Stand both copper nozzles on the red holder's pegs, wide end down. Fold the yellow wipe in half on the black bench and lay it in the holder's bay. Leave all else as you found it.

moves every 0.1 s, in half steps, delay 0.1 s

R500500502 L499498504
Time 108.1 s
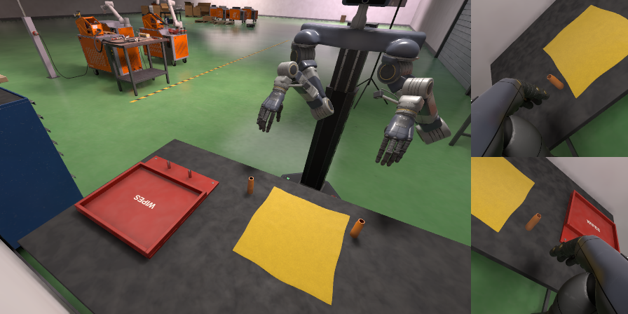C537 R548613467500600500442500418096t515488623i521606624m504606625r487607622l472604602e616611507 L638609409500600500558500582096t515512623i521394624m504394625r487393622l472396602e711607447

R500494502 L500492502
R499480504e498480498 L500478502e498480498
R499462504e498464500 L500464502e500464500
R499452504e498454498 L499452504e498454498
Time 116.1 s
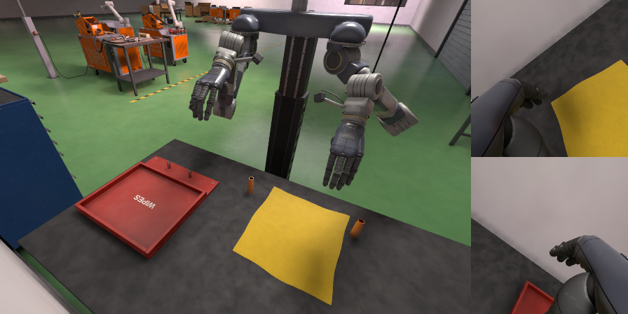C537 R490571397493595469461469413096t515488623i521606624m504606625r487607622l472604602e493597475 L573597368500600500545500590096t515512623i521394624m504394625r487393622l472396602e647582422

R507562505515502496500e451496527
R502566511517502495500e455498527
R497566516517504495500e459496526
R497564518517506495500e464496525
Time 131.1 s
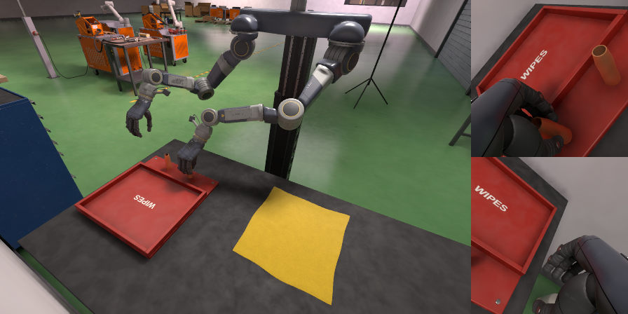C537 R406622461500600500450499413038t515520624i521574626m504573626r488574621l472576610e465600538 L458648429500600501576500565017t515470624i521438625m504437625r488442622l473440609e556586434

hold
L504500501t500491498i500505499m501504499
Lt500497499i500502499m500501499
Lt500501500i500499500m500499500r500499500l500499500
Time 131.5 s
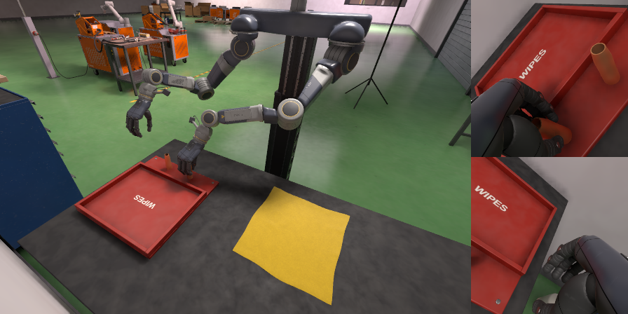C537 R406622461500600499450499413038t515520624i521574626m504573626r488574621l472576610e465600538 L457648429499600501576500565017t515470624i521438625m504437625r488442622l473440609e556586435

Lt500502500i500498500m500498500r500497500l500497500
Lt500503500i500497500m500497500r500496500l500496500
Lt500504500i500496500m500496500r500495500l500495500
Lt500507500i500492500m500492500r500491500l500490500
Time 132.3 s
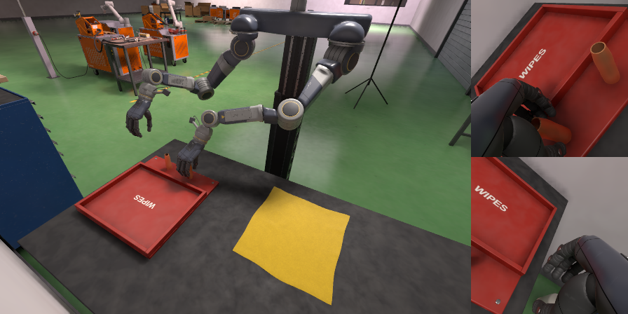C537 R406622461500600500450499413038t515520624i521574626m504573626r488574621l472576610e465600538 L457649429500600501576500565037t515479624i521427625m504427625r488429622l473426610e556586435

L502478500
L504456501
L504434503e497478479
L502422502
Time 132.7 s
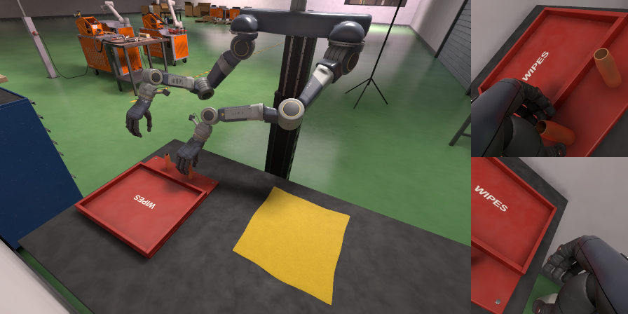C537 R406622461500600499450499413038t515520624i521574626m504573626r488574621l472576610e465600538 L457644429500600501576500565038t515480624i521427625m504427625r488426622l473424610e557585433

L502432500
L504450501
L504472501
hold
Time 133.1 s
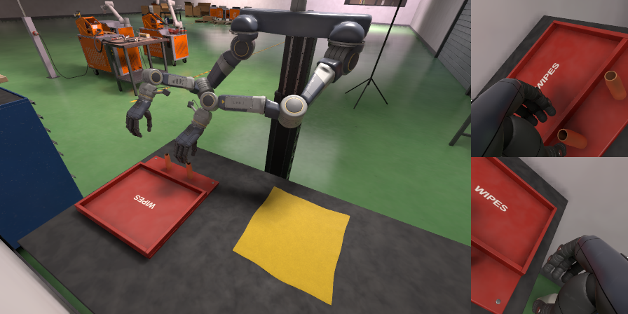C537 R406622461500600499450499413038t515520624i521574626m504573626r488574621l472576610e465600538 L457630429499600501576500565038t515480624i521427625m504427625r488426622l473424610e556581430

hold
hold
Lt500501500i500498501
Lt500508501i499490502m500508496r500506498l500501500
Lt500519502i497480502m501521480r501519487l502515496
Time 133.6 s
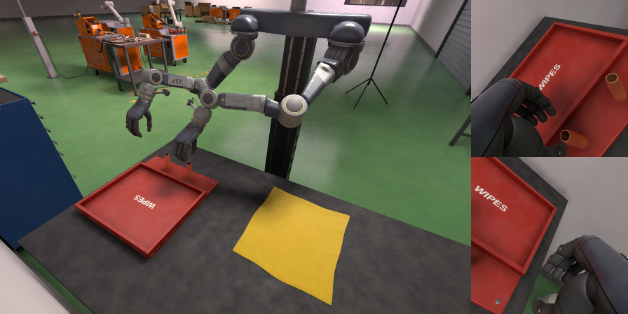C537 R406622461500600500450499413038t515520624i521574626m504573626r488574621l472576610e465600538 L457629429500600501576500565039t515480624i521425626m504427625r488426622l473424610e556580429

Lt500527499i495474498m502528461r502531468l505531482
Lt500523498i495480497m502519457r502526454l506534460
Lt500515497i497488497m501507473r502513463l505519460
Lr501503481l501506473
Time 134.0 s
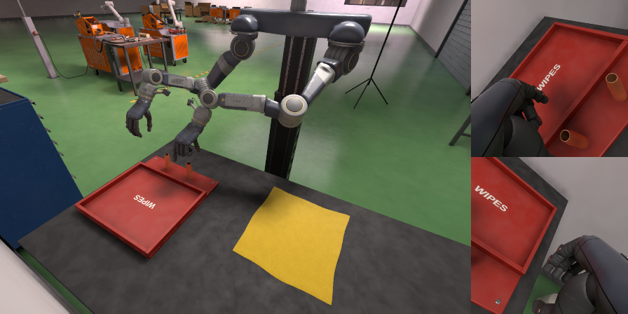C537 R406622461500600499450499413038t515520624i521574626m504573626r488574621l472576610e465600538 L457629429500600501576500565067t515508624i516397625m506456581r490460580l479460580e556580429

Lm500500496
Lr500500498l500500498
Rt500499500i500501500m500499499 Lr500500498l500500498
Rt500492502i499509502m501491495r500494498l501499499 Lr500500498
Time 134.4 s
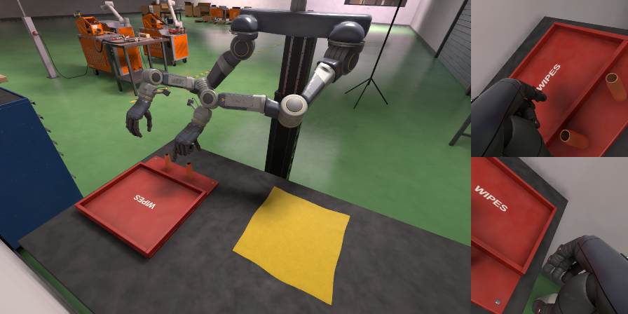C537 R406622461500600499450499413038t515520624i521574626m504573626r488574621l472576610e465600538 L457629429500600501576500565072t515512623i515395624m506456574r490461569l479462563e556580429

Rt500481502i497521501m501475477r501479487l503485496 Lr500500498
Rt500473499i495524499m502474462r502468467l506468481 Ll500500499
Rt500476497i495522496m504482459r501474452l506467463 Ll500499499
Rm502495477r502489461l504480460 Lr500499499
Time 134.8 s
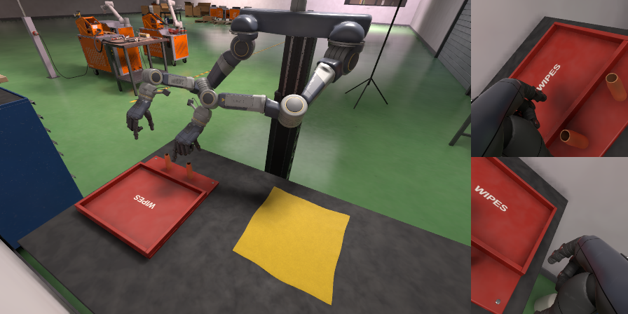C537 R406622461500600500450499413059t515498625i517597626m506546594r489545597l477550598e465600538 L457629429500600501576500565072t515512623i515395624m506456574r490461567l479462561e556580429

Rm500499489l501495471 Ll500499499
Rm500500495
Rr500500498
hold
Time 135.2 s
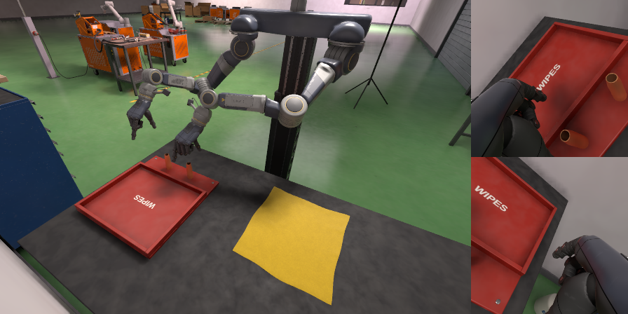C537 R406622461500600499450499413072t515488623i515606624m506544576r490540567l479538561e465600538 L457629429500600501576500565072t515512623i515395624m506456574r490460566l478461560e556580429

Rl500501499
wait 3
R522500487t500506502i500488502 L524498488500498500500t500494502i499506502
R547502471t500512502i500482502 L547500471500496500500t500488501i499512501
R570502456t500511501e512514488 L570500455500494500500i500512501e557520462
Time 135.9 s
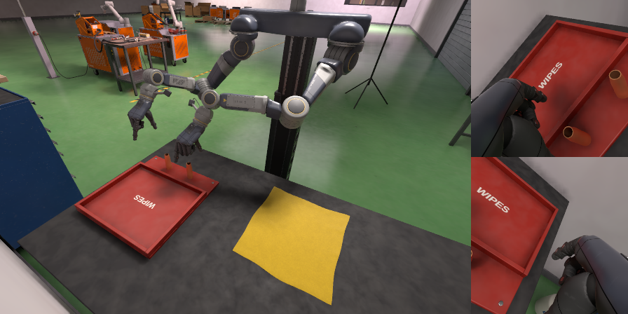C537 R408623459500600499450499413066t515491624i515598625m507544575r490540566l479539560e466601538 L460629427500600501576500565067t515509624i515398625m506456574r490460566l478461560e558581428

R584502447t500511500i500489500e513514484 L584498445500492500500t500489500i500511500e571522459
R590504442t500509500i500496500 L592500442500492500500t500489500i500511500e579526464
R590506442t500510500i500496500 L594502442500492498500t500495500i500501500e582528471
R590506442t500499500i500499500 L592500442500492498500t500495500i500504500r500500499l500500499e583526477
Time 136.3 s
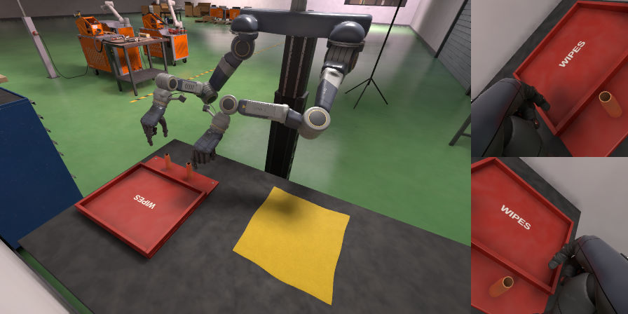C537 R426624447499600500450499413045t515505625i515585626m507544575r490540566l479539560e470604535 L479629415499600501572500570044t515494625i515414626m506456574r490460566l478461560e573587420

R590506442500500498500t500503500i500494500m500500498r500500499l500500499 L592500442498494500500e583524485
R592506442t500501500i500497500m500500499r500501500l501500500 L593500440498492500500t500496500e584520491
R592506442r500500501 L593500440500492498500t500496500i500504500l501500500e582518497
R592506442t500502500r500500501 L593500440500492498500t500501500i500499500r500500501e581516501
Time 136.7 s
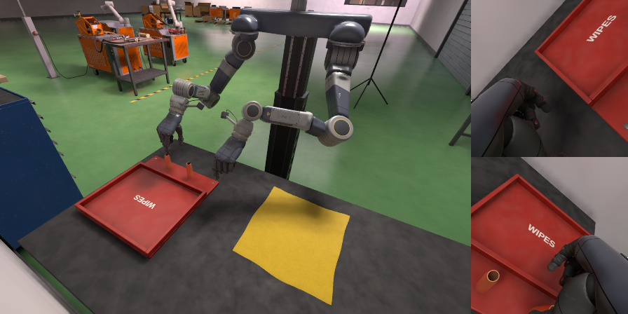C537 R446626434500600500450500413039t515508625i515581626m507544574r490540566l479539559e473607528 L499630402500600500567500574039t515491624i515416626m506456574r490460566l478461559e593593416

R592506442t500503500 L593500440500492500500t500495500i500506500r499500500e580514507
R590504442500502500500 L592502442500492500500t500498500i500501500e577512510
R590504442t500503500 L592500442500492498500t500496500i500504500e573510514
R590506442t500503500i500495500r500500499l500500499 L593500440500492498500t500501500i500499500e566506517
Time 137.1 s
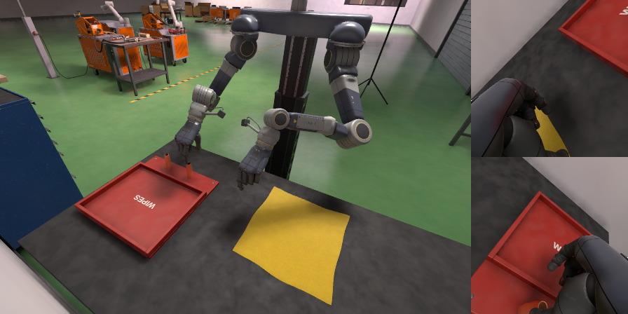C537 R466627421500600500449500414037t515511625i515581626m507544574r490540566l479539560e473607517 L519630389499600500563500578034t515487624i515420626m506456574r490460566l479461559e611596418

R590506442t500501500i500501500l499500500 L593500440500492500500t500501500e564504518
R588506441i500501500 L592500442500492500500t500501500e560502520
R590506444 L592502442500492498500e553498521
R590506444l501500500 L590502442498492500500e549496520
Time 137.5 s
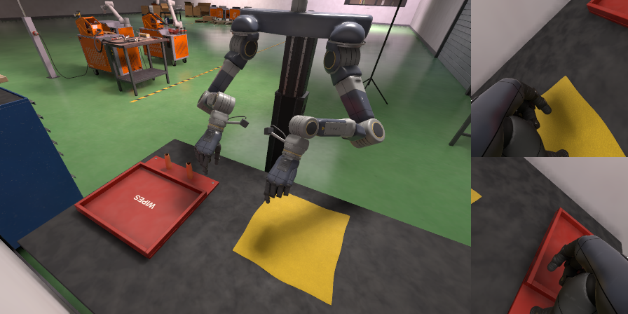C537 R486629407500600500449500414035t515512625i515581626m507544574r490540566l478539560e474605503 L540630375500600500558500581035t515488625i515419626m506456574r490460566l479461559e625598423

R590510444r500500501 L590504442498492500500e545496519
R588516443 L590510442500494500500e540496518
R586524443 L590518444500494500500e536496518
R584536447 L586532445e530498517
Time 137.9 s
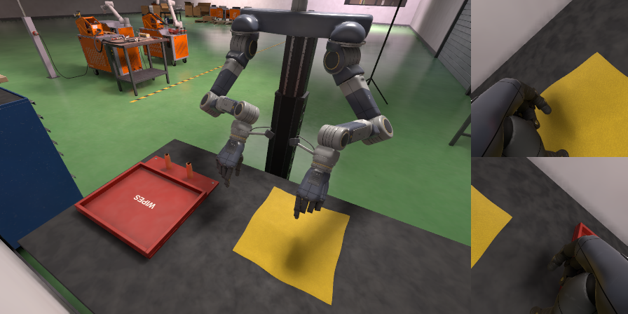C537 R506632394500600500449500414035t515512625i515581626m507544574r490540566l479539560e480600486 L560632362500600500554500584035t515488625i515419626m506456574r490460566l479461559e636597428

R581544448 L581542448500496498500e522498516
R575552451 L576552453e514500512
R567556458 L567556458e511500510
R552548468 L552548468e505500505
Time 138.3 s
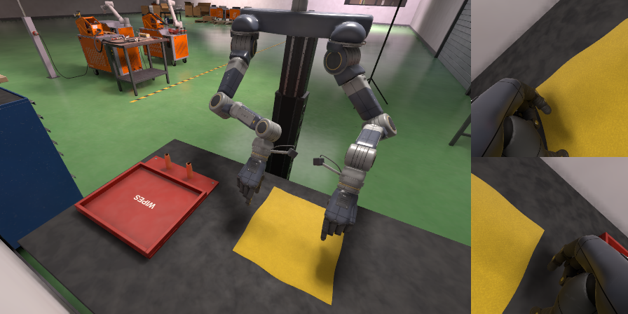C537 R523643383500600501449501414035t515512625i515581626m507544574r490540566l479539560e492595473 L577643350500600501552499586035t515488624i515419626m506456574r490460566l479461559e641597431

R536536479 L536534477
R518518491 L520516489
hold
hold
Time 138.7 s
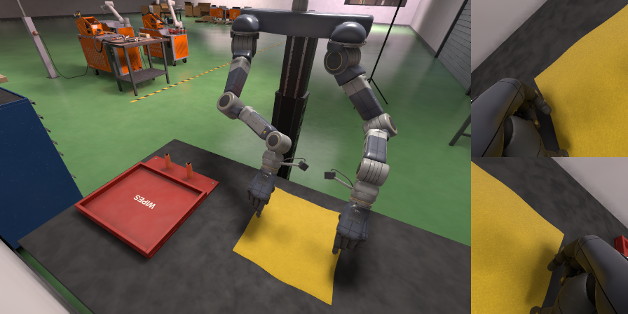C537 R530649378500600500449500414035t515512625i515581626m507544574r490540566l479539560e501593468 L585649345500600500552499586035t515488624i515419626m506456574r490460566l479461559e642597432

R497500504500502500500 L497498504
hold
R500498502500500500500
hold
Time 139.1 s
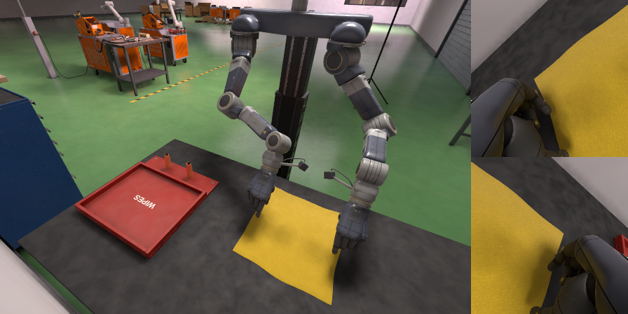C537 R530650378500600500449500414035t515512625i515581626m507544574r490540566l479539560e501593468 L584649345500600500552500586035t515488624i515419626m506456574r490460566l479461559e642597432

hold
R497498504 L497496504
R495498505 L495496505
hold
hold
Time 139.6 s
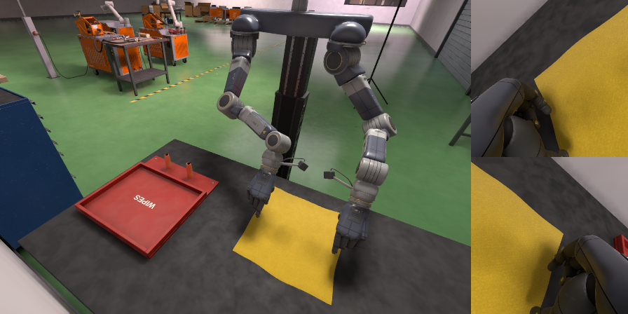C537 R530649378500600500449500414035t515512625i515581626m507544574r490540566l479539560e501593468 L584649346500600500551500586035t515488625i515419626m506456574r490460566l479461559e642597432

R500498502
hold
R500504502 L500504502
R500522502 L498522502
R500538500 L498538502498500502500
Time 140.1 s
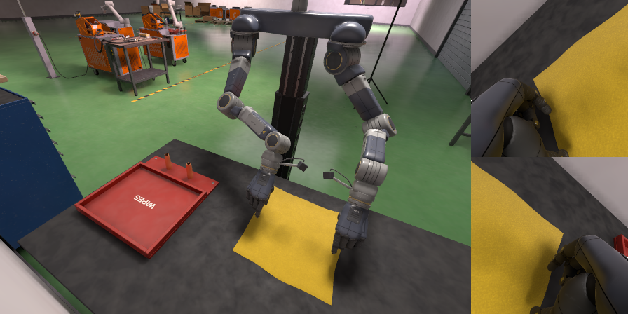C537 R530650378500600500449500414035t515512625i515581626m507544574r490540566l479539560e501593468 L584650346500600500552500586035t515488624i515419626m506456574r490460566l479461559e642597432

R498542500 L500542502
R498532502 L500534502
R500514502
R500502502 L500500502
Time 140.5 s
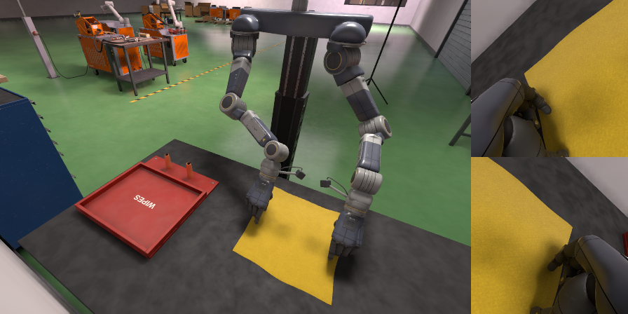C537 R530659378500600501449501414035t515512625i515581626m507544574r490540566l479539560e503594469 L583659345500600500552501586035t515488624i515419626m506456574r490460566l479461559e640600433

hold
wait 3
R497500504 L500500502
R497502504 L500502502
R499504504 L499504504
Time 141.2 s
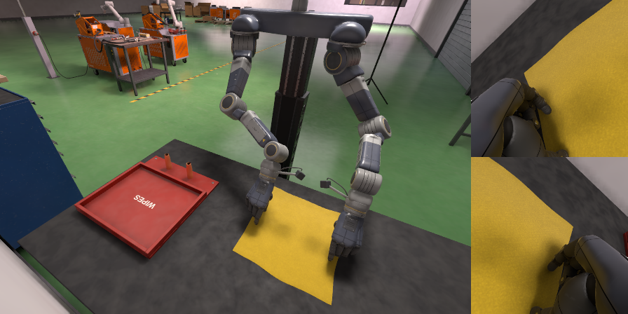C537 R530659378500600500449500414035t515512625i515581626m507544574r490540566l479539560e504594469 L584659345500600499551501586035t515488624i515419626m506456574r490460566l479461559e639600433

R499506504i500501500 L499506504
Rt500500499 L500508502
Lt501500500
hold
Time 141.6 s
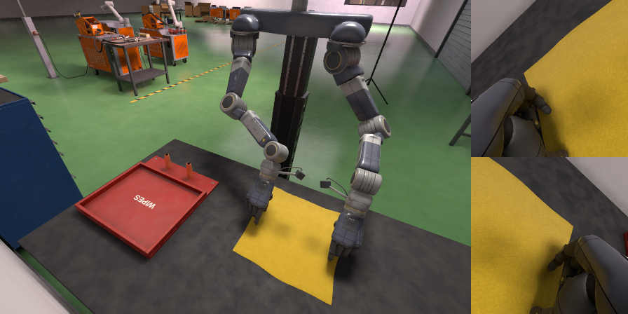C537 R530659378500600500449500414035t515512624i515581626m507544574r490540566l479539560e504594469 L584659345500600499551501586035t515488624i515419626m506456574r490460566l479461559e639600433

Li500499499
L499506504
hold
Rt500503501i500498500 Lt501497500i500503500
Rt500506501i500495500 Lt500495500i500505501
hold
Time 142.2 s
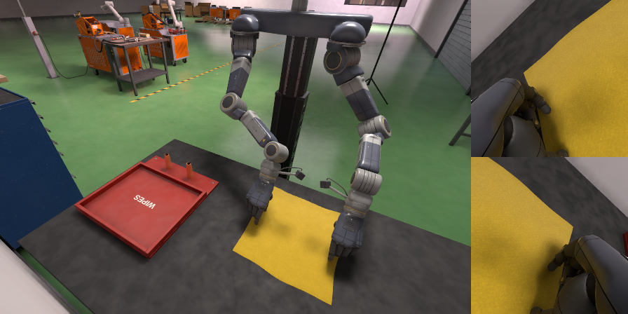C537 R530659378500600500449500414035t515512624i515580625m507544574r490540566l479539560e504594469 L584659345500600500551500586035t515488624i515420625m506456574r490460566l479461559e639600433

Rt500505500i500495500 Li500505500
Ri500495500
Ri500494500 Lt501495500
Rt500500499 Lt501500500i500505500
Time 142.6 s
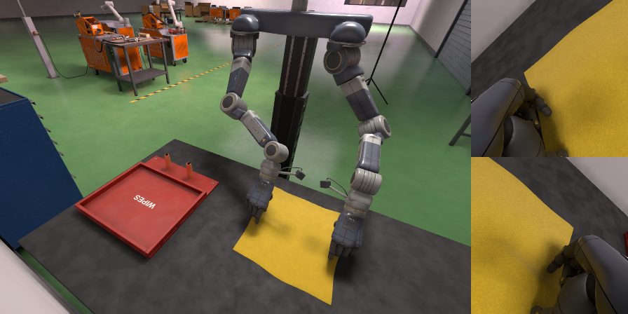C537 R530659378500600500449500414032t515513625i515577626m507544574r490540566l479539560e504594469 L584659345500600499551501586033t514487624i515423625m506456574r490460566l479461559e639600433

R497508504i500493500 Li500505500
hold
Ri500493499 L499504504i500505500
Ri500492499 Li500505500
L501506504i500506500
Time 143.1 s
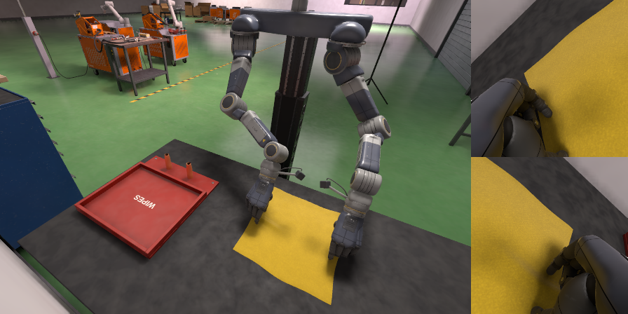C537 R530659377500600499449499414032t515512624i514574626m507544574r490540566l479539560e504594469 L583659345500600499552501586033t514489624i515425626m506457574r490460566l479461559e639600433

Li501507500
hold
Ri501493500 Lt501491500i501509498
Lt501482498i502518495m500500497r500499497l500500498
Ri501492499 Lt502474496i503526493r500500497
Ri501490499 Lt502475495m500500497r500500497l501500497
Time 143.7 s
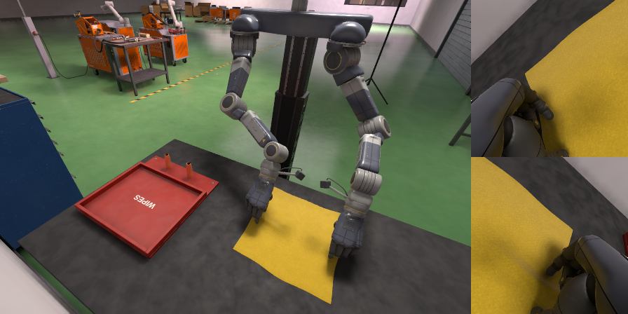C537 R529659377500600499449499414031t515512624i514573626m507544574r490540566l479539560e504594469 L584659345500600499551501586026t515486624i516434624m506457573r490460565l479461559e639600433

Lt502480495i502512496m500500497r500500497
R501510506 Lt501487497i501507498m500500497l501499498
Ri501490499 Li501506499m500500497r500500497l500500498
R502508511t500500501i501490499 L499502504t501490498i501507499m500500497l500500498
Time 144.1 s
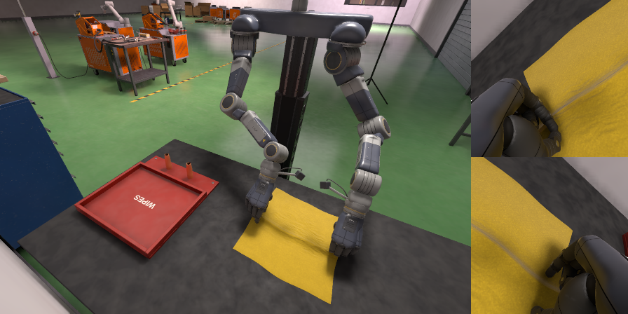C537 R529659377500600499449499414029t515513624i514570626m507544574r490540566l479539560e504594469 L584660345500600500551500586000t516464621i518453619m506456569r490460561l479460556e639600433

Ri501489499 L500504502t501489497i501509497m500500497r500499497l500500498
Ri501489499 Lt501487496i501511496m500500497r500499497l500499498
Ri501488499 L500506502t501486495i502512495l500499498
Ri502487499 Lm500499498r500499498l500499498
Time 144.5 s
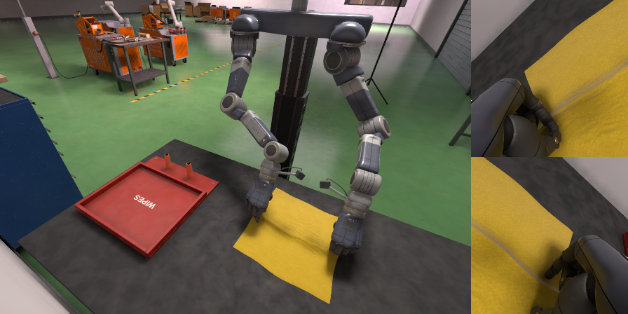C537 R529659377500600499449499414028t515513625i514567627m507544574r490540566l479539560e504594469 L584660345500600499552501586000t516463622i519453621m506456565r490459558l478460553e639600433

Ri502486498 Lt502485495i499512495
Ri502484497 Li500513494r500498499l500499499
Ri502485497 Lt502484495
R501508506 Lt502483494i503515493
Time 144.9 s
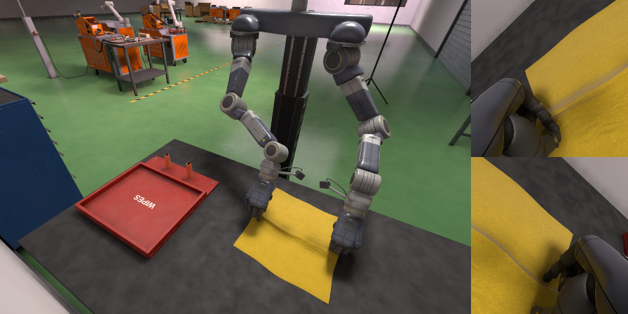C537 R529659377500600499449499414025t515513625i515560627m507544574r490540566l479539560e504594469 L583660345500600499551501586000t515463622i518454623m506455563r490458556l478459551e639600433

Ri501490498 L502504502
Rt500509499i501493498r500500499 Lt502482494
Rt501518497i502487494m500500497r500500497l500500497 Li503516492
R499508504t502526495i504481491 L502506502
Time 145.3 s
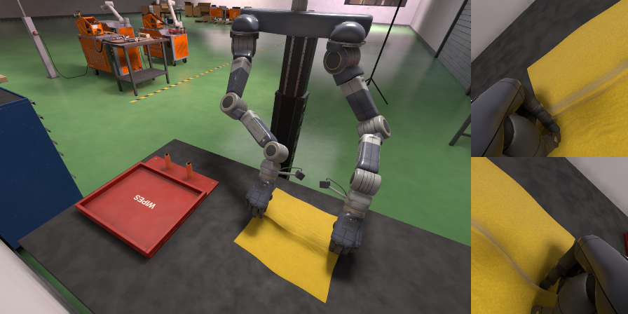C537 R530659377500600500449500414016t514515625i517547624m507544574r490540566l479539560e504594468 L583659345499600499552501586000t515463623i518454623m506455563r490457556l478458551e639600433

Rt502525494i503484491m500500497r500500497 Lt502481493i503517492
R496506501t502522495i502490494m500500497r500500497l501500498 Lt503481493
Rm500500497r500500497l501501498 Li503518491
Rt503520495m500500497r500500497l501501498 Lt503480493
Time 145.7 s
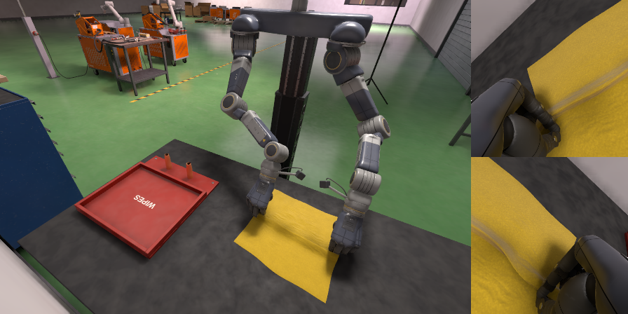C537 R530659378501600500449501414000t514527623i520534618m507544570r490540563l479539557e504594468 L583659346499600499551501586000t515463623i518454624m506455563r490457556l478458551e639600433

Rt502502501i498512505m500500503r500500502l500500502
R500500500500500500500t502511499i499504502m500500505r500500504l500499504 L500500500t503480492
Rt503520495i501494497m500500502r500501501l500500501 Li503519490
Rt503525492i503485492m500500497r500501497l500500498
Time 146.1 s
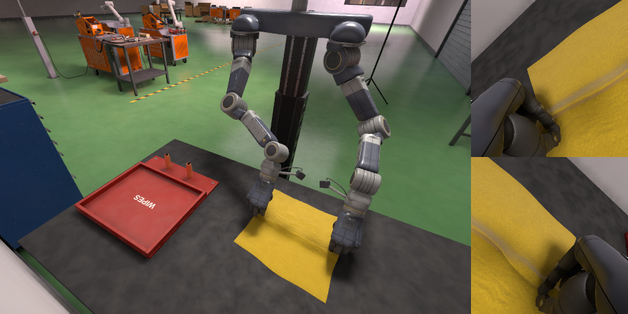C537 R530659378501600501449501414000t514529624i519541621m507544571r490540563l479540557e504594468 L583659346500600499551501586000t514463624i518454624m506455563r490457556l478458551e639600433

Rm500500497r500500497 Lt503477492i503519490
Rm500500497r499500497l500500498
Rm500500497r499500497l500501498 Lt503477491i503520489
R497500504m500500497l501501498 Lt504476491i504520489
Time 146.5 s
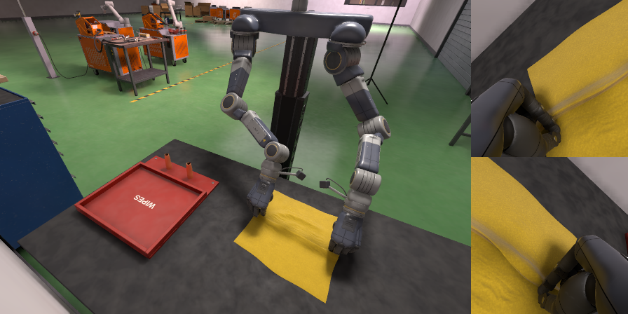C537 R531659377501600500449501414000t512533624i519539621m507544568r490540560l479540555e504594468 L583659345500600499552501586000t514463624i518455624m506455563r490457556l478458551e639600433

Rt505522492m500500497r500501498l500501498
Rm500500497r500501498l500501498
Rm500501498 L502502502i504520489
R500488502m500501498r500501499l500501498 L502490502
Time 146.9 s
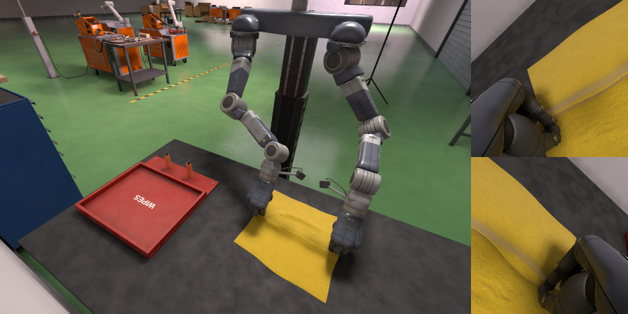C537 R530659378501600500449501414000t512533623i519539621m507544564r490541557l478541552e504594468 L583659345500600499551501586000t514463624i518455624m506455563r490457556l478458551e639600433

R498466502r500501499 L502468502
R500450502t506521493r500502499 L500448502
R499446504 L499444504t505476490
R501458504 L499458504
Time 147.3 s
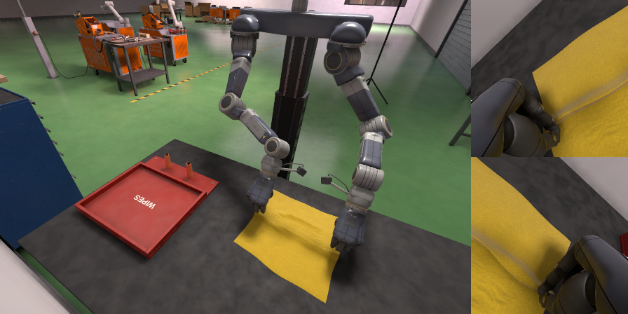C537 R530653377501600500449501414000t511534623i519539621m507545562r490542556l478542551e502594469 L583653345500600499551501586000t513462624i518455624m506455563r490457556l478458551e640599433

R500480502t505518494i501492496m500501499r500501499 L499480504t503487496i501507497m500499499r500499499l500500499
Rt504508498i500501500m500501498r500501498l500501498 Lt503493498i501501500m500499497r500499498l500499498
Rt503501500i499508503m500501499l500500499 Lt502498499i500496501m501500500r499500500l501500500
Rm500499502r500499502l501499502 Lm500501504r500502504l501501503
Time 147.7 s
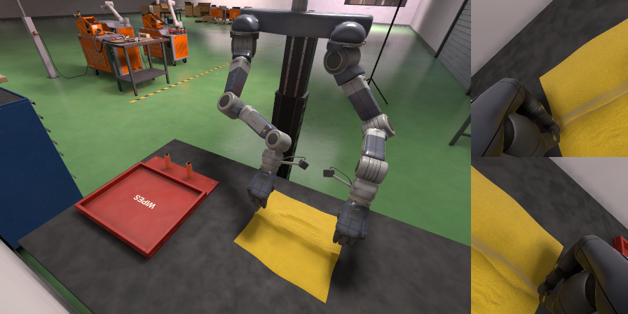C537 R530648378501600500449501414000t511534623i519540622m507545562r490544555l478542550e501593468 L583648346500600499551501586000t513462624i517454624m506455562r490457555l478458550e641598433

Ri500506502m500499504r500498504l501498504 Lt501497499i500500499m500501506r500502505l501502505
Rm500499505r500498504
R499500504m500499504r500499503l501499503 Li500502499r500500502
Lt501497499i500502500m500500501r500500501
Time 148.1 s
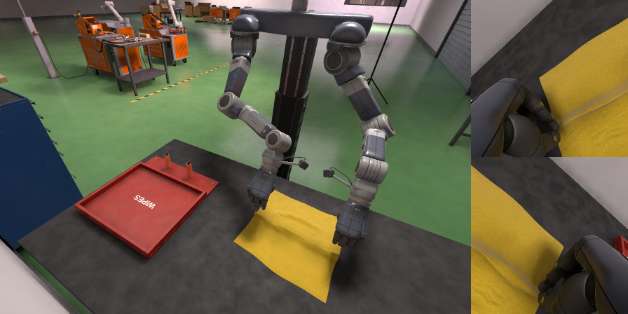C537 R530648378501600500449501414000t513533624i519544623m507545565r490542558l478541553e501593468 L583648345500600499551501586000t514462624i518450624m506456567r490458559l478460554e641598433

hold
Rm500500501r500500501
hold
R501498506 L501498504
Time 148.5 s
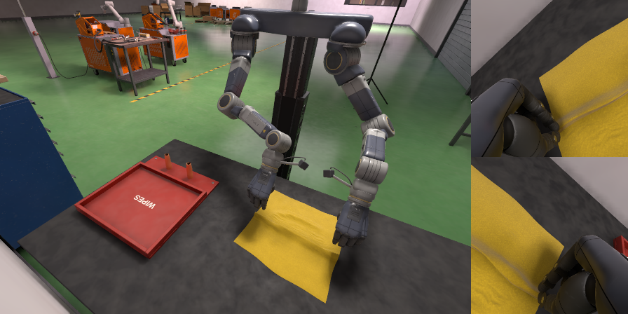C537 R530648378501600500449501414000t513533624i519544623m507544568r490542560l479540554e501593468 L583648345500600499552501586000t514462624i518450625m506456568r490458560l478460554e641598433

R509500520t501501500i499507502m500500502r500499501l500500501 L509500518t501499500i500499500m500501502r500501501l501500501
R519504535t501499500i498515503m500500504r500498503l500500503 L521504536t501504500i499492501m500501505r500500502l500500502e517510531
R530506553t502498501i499514502m500500506r500499505l500500503 L536506554t501507500i498486501m500500506r500500502l500500503e524518552
R540508567i497516502l500500503 L546508566i499489500r500500502e523524571
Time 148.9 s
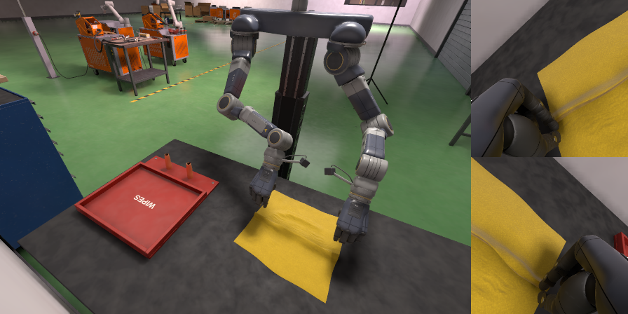C537 R533649383501600500449501414000t513533624i518550625m507544571r490540562l479540556e501595470 L587649350500600499552501586000t514464624i517446625m506457571r490459562l478460556e643599436

R543508576t501499500r500500502 L551508573i499494500m500500502r500500502e519526582
R543510576500500502500i498505500r500500501 L551512575t500501501r500500502l500500501e513524585
R536522565t500501500l500499501 L542522566i499500500r500500502
R530532551t500501500i500499499 L532530552
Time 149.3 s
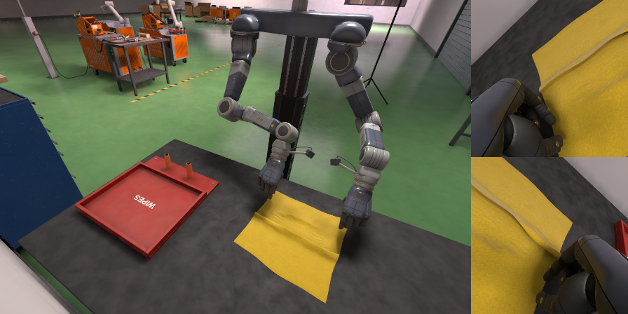C537 R543651398500600500449500414007t515531624i515562626m507544574r490540566l479540559e500602478 L598652366499600499551501586007t514469624i516438626m506457574r490459564l478460558e647605455

R519534533e504512513 L521534534r500501501
R509532520 L511532520r500501501l501501501
R501520508 L503520509
hold
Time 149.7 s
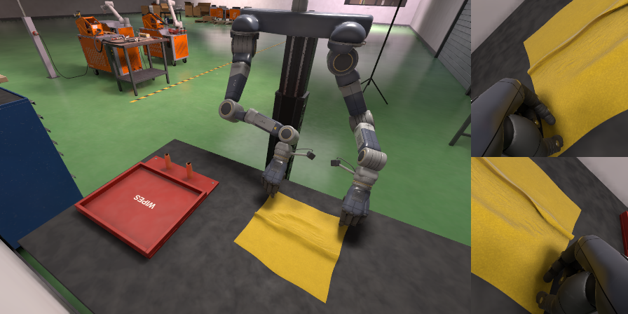C537 R546658404500600500449500414006t515532624i516561625m507544574r490540566l478539559e502605482 L602658372500600499551501586006t514469625i515438625m506457574r490460566l478460558e646608466

Lt501499499
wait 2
Lt501499500
R500498502 Li500501500
L502500502t501496499i501506498m500500499r500500499
Lt501491498i502510497m500500497r500500497l500500497
Lt500492498
